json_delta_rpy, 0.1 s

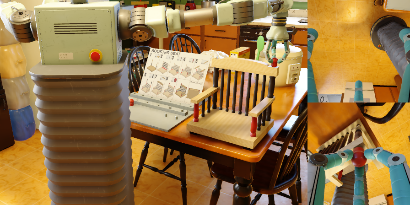R 221 -793 345, -1 0 -100, -99 13 1, 23, tips 0 -19 145, 17 9 145, -16 10 144. L 512 253 464, 0 0 -100, 0 -100 0, 142, tips 0 82 147, 71 -41 147, -71 -41 147. Base. Camera -1219 -295 712, 93 2 -36, 2 -100 -2

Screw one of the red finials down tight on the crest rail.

{"right": {"position": {"x": -0.5, "y": 0.4, "z": -0.4}, "rotation": {"roll": 0.2, "pitch": 0.1, "yaw": -12.4}, "grip": 0.06}}
